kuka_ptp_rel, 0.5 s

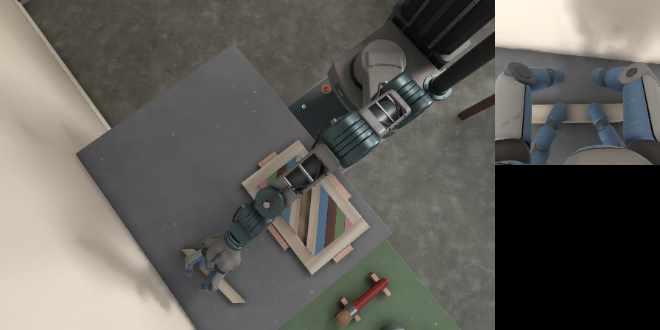R joints -51 51 53 72 -6 1 130, 861 160 901, 81 10 -58, -32 -76 -57, 52, tips 0 -36 158, 36 0 158, 0 35 157, -35 0 157. Torso joints 544. Base. Camera 682 138 1878, -11 -14 -98, -79 61 0

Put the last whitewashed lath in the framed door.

PTP_REL {A1 -11.48, A2 4.52, A3 -2.04, A4 4.14, A5 17.63, A6 -1.14, A7 13.19}
GRIP(53.0)
